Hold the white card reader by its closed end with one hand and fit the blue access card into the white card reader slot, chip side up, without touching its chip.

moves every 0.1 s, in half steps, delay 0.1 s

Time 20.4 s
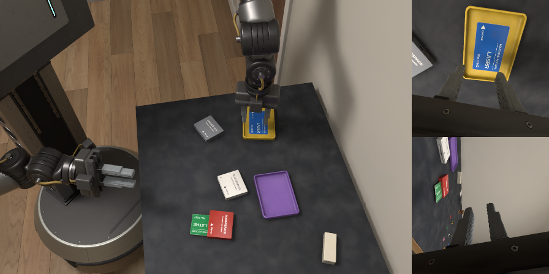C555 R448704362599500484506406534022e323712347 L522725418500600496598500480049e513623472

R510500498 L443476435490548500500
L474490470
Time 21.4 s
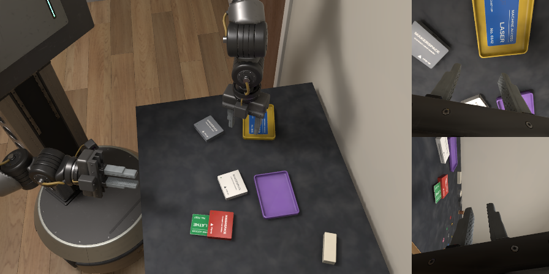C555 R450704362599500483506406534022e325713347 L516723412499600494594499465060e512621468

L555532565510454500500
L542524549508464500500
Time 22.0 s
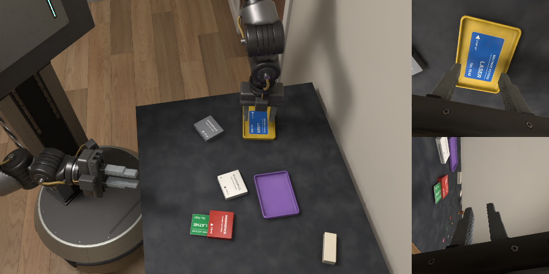C555 R450704362599500483506406534022e325713347 L526729423500600500600500494060e513626473

hold
L502506500
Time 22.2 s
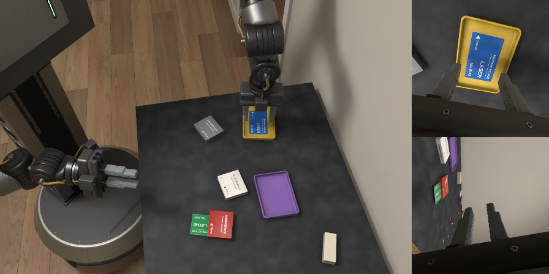C555 R450704362599500483506406534022e325713347 L526728423500600500600500494060e513626473

L502520500500498500500
L502532500e498518490
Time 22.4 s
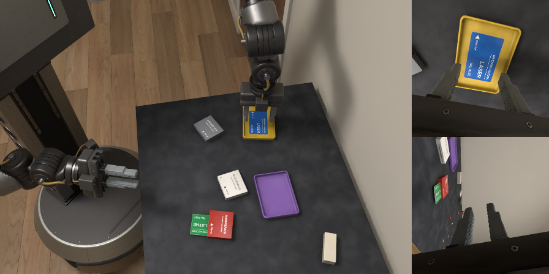C555 R450704362599500483506406534022e325713347 L527729423500600500600500494060e513626473

L500536500e498518488
L500530500
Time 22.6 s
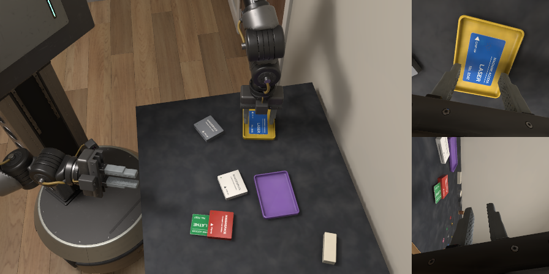C555 R450704362599500483506406534022e325713347 L527733423500600500600500495060e512629471

L500524500
L500516500
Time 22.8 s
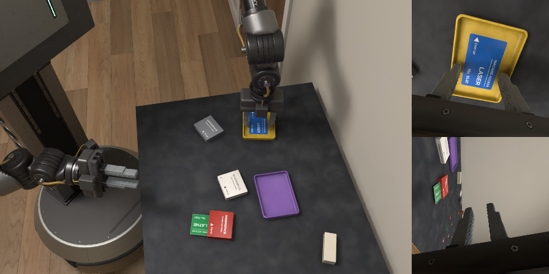C555 R450704362599500483506406534022e325713347 L527736423500600500600500495060e512630471

hold
hold
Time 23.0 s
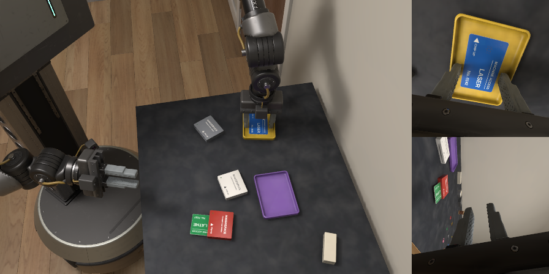C555 R450704362599500483506406534022e325713347 L527737423500600500600500495060e512631470

hold
L500502500500500500490
hold
L500504500
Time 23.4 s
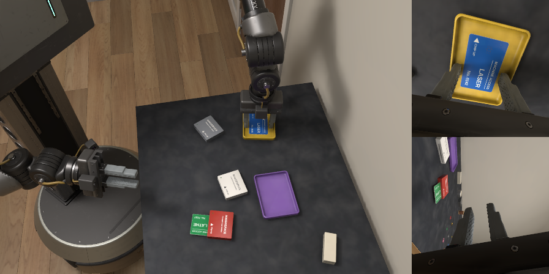C555 R450704362599500483506406534022e325713347 L527737423500600500600500495060e512631471

hold
hold
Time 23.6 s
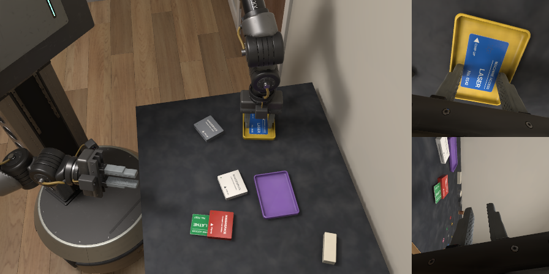C555 R450704362599500483506406534022e325713347 L527737423500600500600500495053e512631471

L500504500500500500495
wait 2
L500498500
L500490500
L500470500
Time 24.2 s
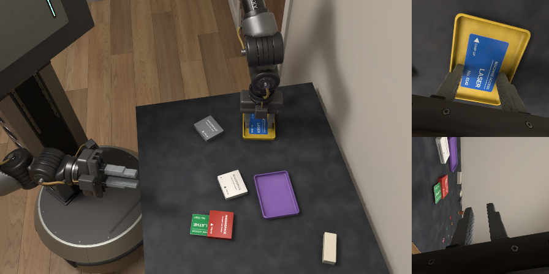C555 R450704362599500483506406534022e325713347 L527736423500600500600500495053e512630471

L500456500
L498462500
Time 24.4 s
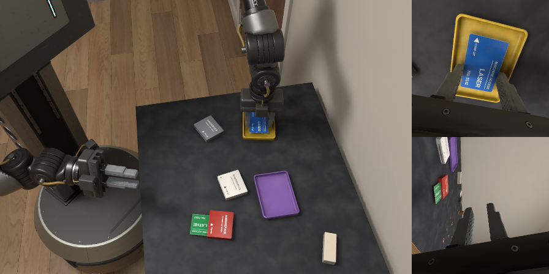C555 R450704362599500483506406534022e325713347 L527732423500600500600500495053e513628472

hold
hold
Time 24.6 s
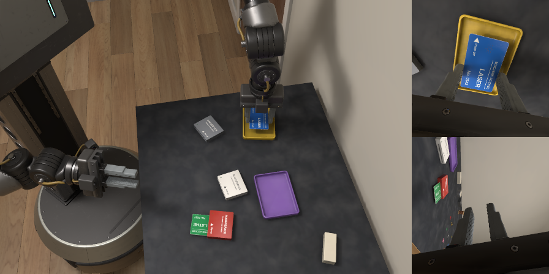C555 R450704362599500483506406534022e325713347 L527730423500600500600500495053e513627473

L502500500
hold
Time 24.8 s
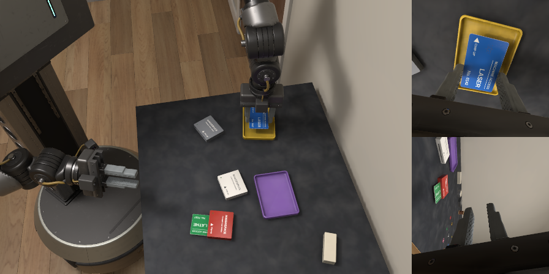C555 R450704362599500483506406534022e325713347 L527730423500600500600500495053e513627472

L495488497500504500500
R502498500 L488468488498510500500
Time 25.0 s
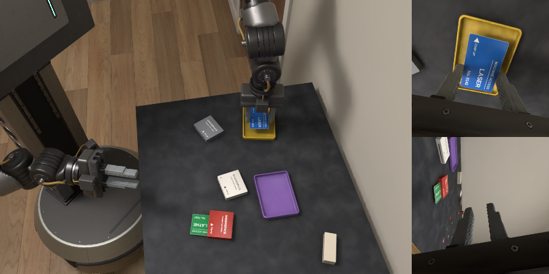C555 R450704362599500483506406534022e325713347 L527730423500600500600500494053e513626472

R506500499 L472454469494524501500
R508500499 L450456442490542500500e497466482
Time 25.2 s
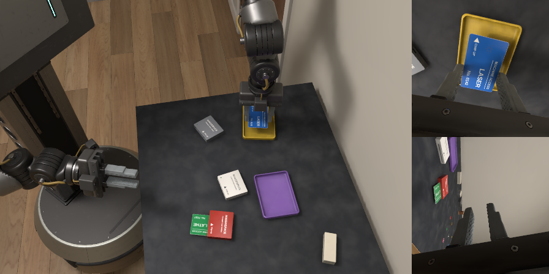C555 R450704362599500483506406534022e326713347 L525725421500600498599500488053e513623473

R508500499 L430464422488558500500e493472463
R508500499 L422470411487564498500e491474453
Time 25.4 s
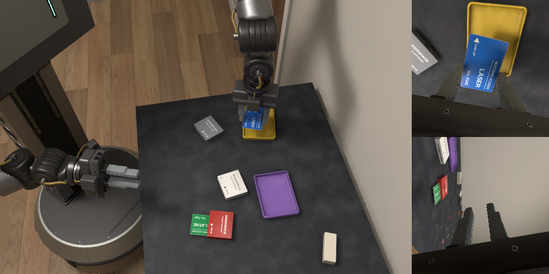C555 R451704362599500483506406534022e326713347 L520722416500600496597499475053e513622472

R507500497 L420472411487564498500e491478453
R508500499 L420472411485566497500e488482449
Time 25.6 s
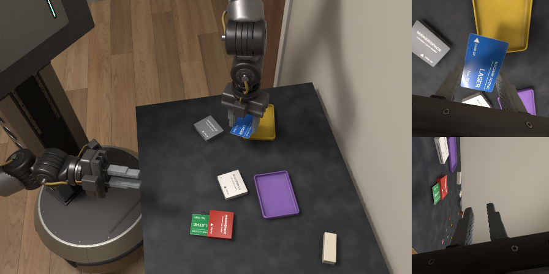C555 R452704362599500483506406534022e327713347 L513720407499600492589497455053e512619467

R508500499 L421472413485564495500e486484448
R508500500 L421474413484564493500e481480441
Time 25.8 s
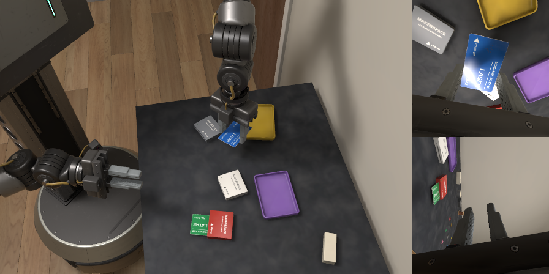C555 R453704361599500483506406534022e327712347 L505717399498599488578494437053e511617462

R510500498 L422472411484564491500
R510498498 L422472411484564491500
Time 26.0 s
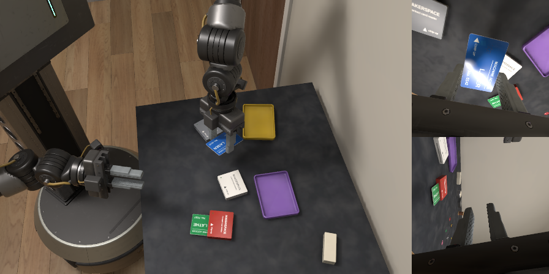C555 R453704361599500483506406534022e328713347 L497714391497599483562488423053e509616457

R508500499 L422472411484564489500
R508500500 L421472413483564487500
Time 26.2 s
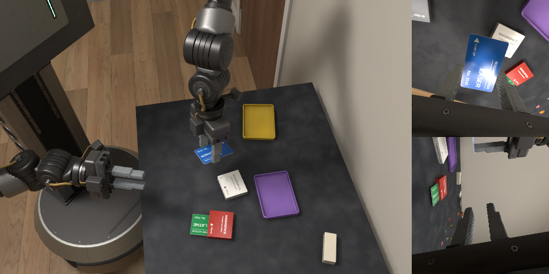C555 R454704361599500483506406534022e329714347 L490712382496598479544482412053e507614451

R508500499 L421472413483564485500e465478433
R508500499 L420472411483562485500
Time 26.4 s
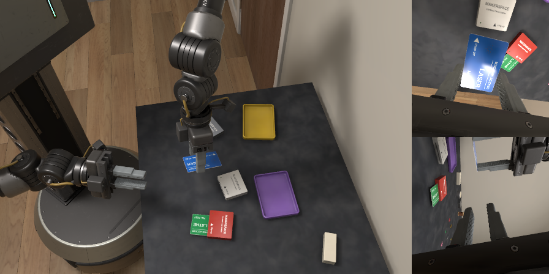C555 R455704361599500483506406534022e330714347 L481709372496596473519474405053e502612442

R507500497 L428474418485556485500
R506500499 L443480437488544488500
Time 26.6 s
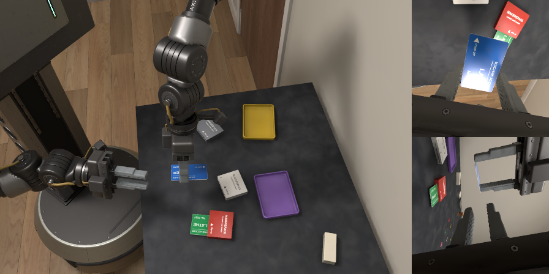C555 R456704361599500484506406534022e331714347 L473706364495595469498469405053e498610435

L464486460492528491500
R502500502 L484492483
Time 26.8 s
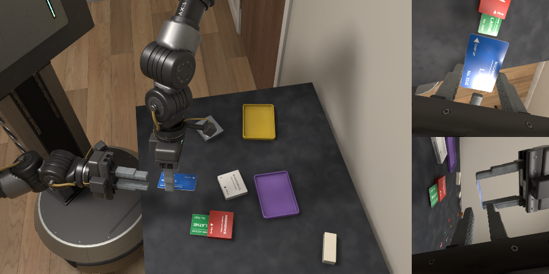C555 R456704361599500483506406534022e331714347 L469705359494594467486467407053e496609432

L497498494498504498500
hold
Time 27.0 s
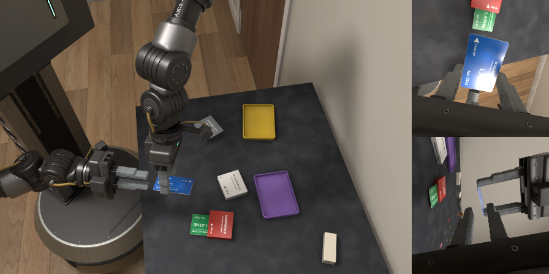C555 R457704361599500484506406534022e331714347 L469704359495594466485466407053e495609431

hold
R514498497
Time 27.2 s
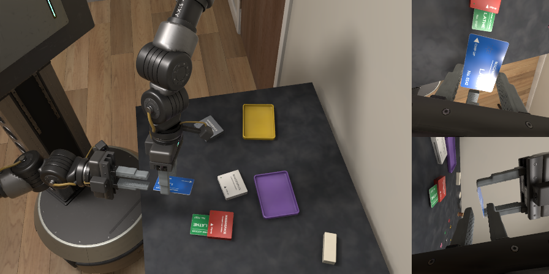C555 R457704361599500484506406534022e331714347 L469704359494594466485466407053e495609431

R529498494
R548498493
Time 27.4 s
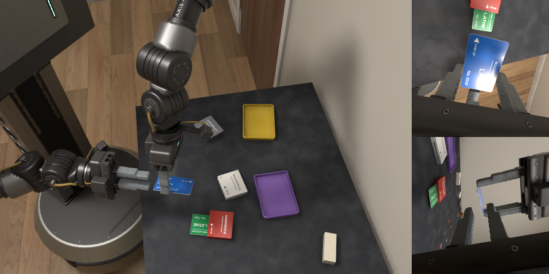C555 R458704360599500484506406534022e332714347 L469704359494594466485466407053e495609431

R553500492
R546498493
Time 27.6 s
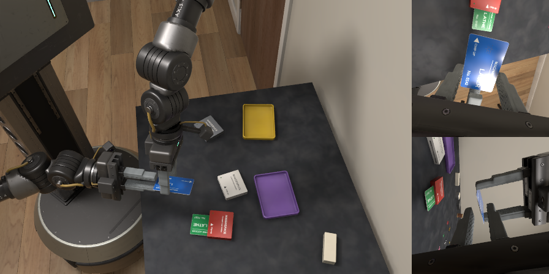C555 R463704360599500483506406534022e336714347 L469704359494594466485466407053e495609431

R528500495
R510500498 L498498500
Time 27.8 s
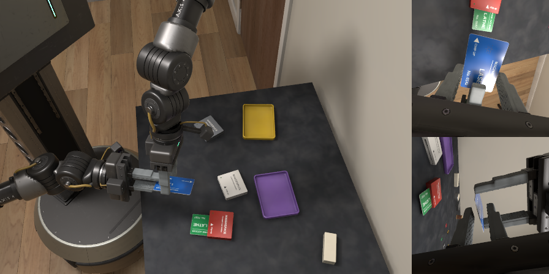C555 R467704359599500483506406534022e340714347 L469704359494594466485466407053e495609431

hold
hold
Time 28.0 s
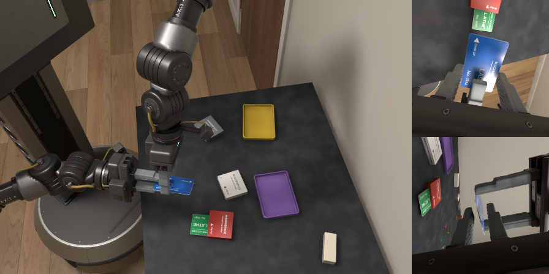C555 R468704359599500483506406534022e342714347 L469704359494594466485466407053e495609431

R500500500500500498478
hold
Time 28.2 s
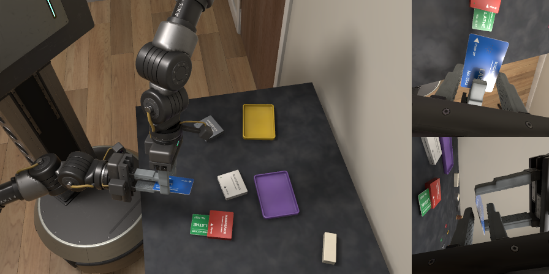C555 R468704359599500483506406534022e342714347 L468704359494594466485466407053e495609431

R500500500
hold
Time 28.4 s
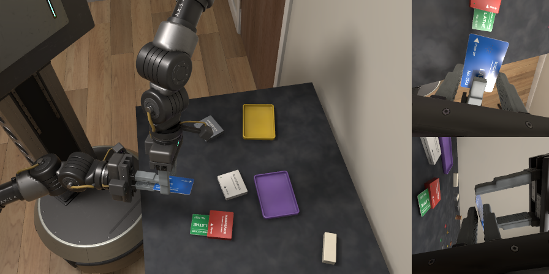C555 R468704359599499483505406534000e342714347 L469704359494594466485466407053e495609431

hold
hold
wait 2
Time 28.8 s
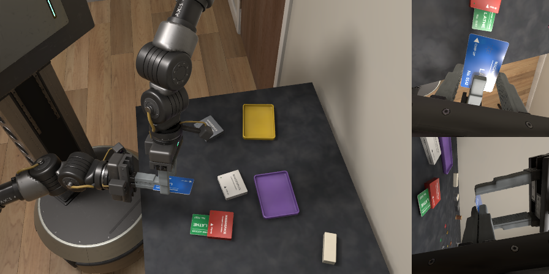C555 R468704359599499483505406534000e342714347 L469704359494594466485466407053e495609431

L500500500500500500513
hold
hold
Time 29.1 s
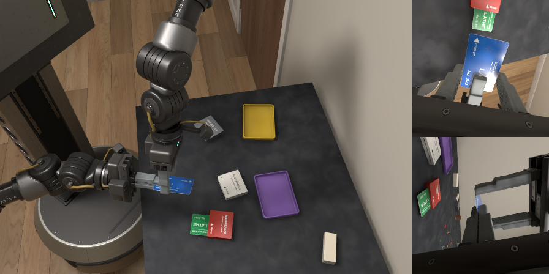C555 R468704359599499483505406534000e342714347 L469704359494594466485466407060e495609431

hold
L514494499500500500518
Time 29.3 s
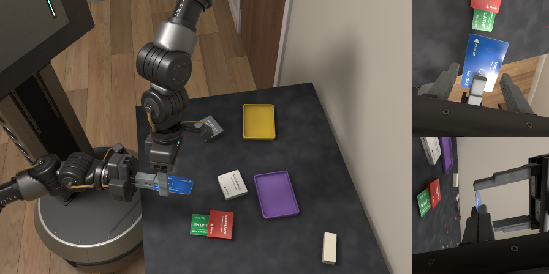C555 R468704359599499483505406534000e342714347 L469704359494594466485466407066e495609431

L536486499
L568484505502496502500
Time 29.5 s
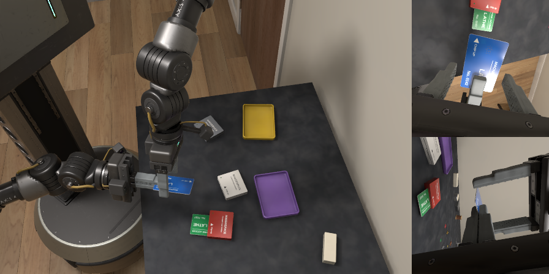C555 R468704359599499483505406534000e342714347 L469704359494594466485466407080e496609432

L594492515509488502500
L605514529517478505500e509500515
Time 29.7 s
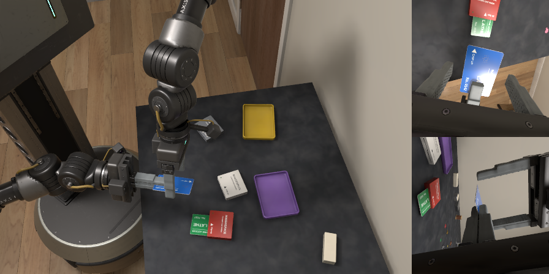C555 R468704359599499483505406534000e342714347 L475702359494594467485466407084e497608434

L604538542525468505500
L596558553531460504500
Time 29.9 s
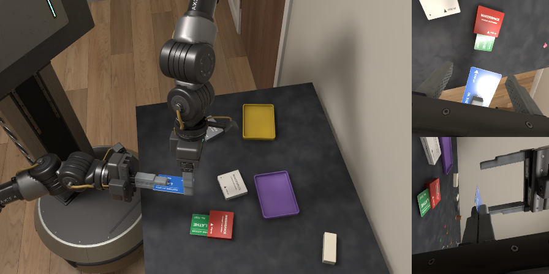C555 R468704359599499483505406534000e342714347 L485703361495595471491470405084e498608436

L590568556533458502500
L588572557531458500500
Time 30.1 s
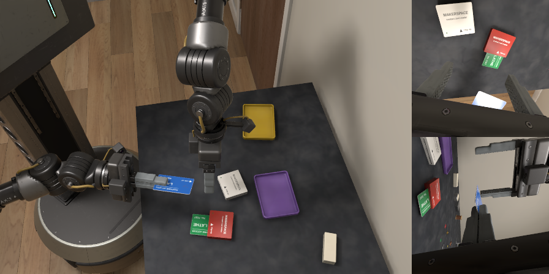C555 R468704359599499483505406534000e342714347 L494708366496598480504480402084e498610435

L581578552528460499500
L561578541522468498500e483574473
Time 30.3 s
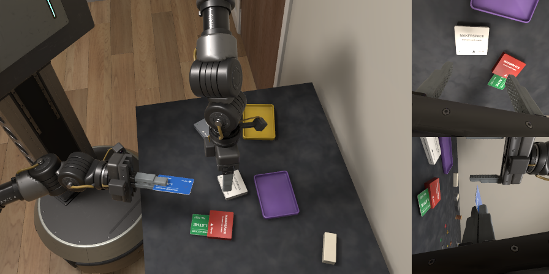C555 R468704359599499483505406534000e342714347 L503715371498599490518490402084e497615433

L533570522514482497500
L510552508
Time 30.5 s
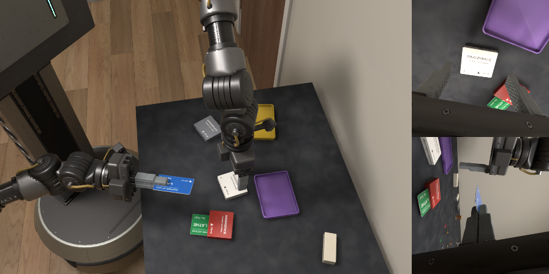C555 R468704359599499483505406534000e342714347 L509722375499600498529498404084e496622430

hold
hold
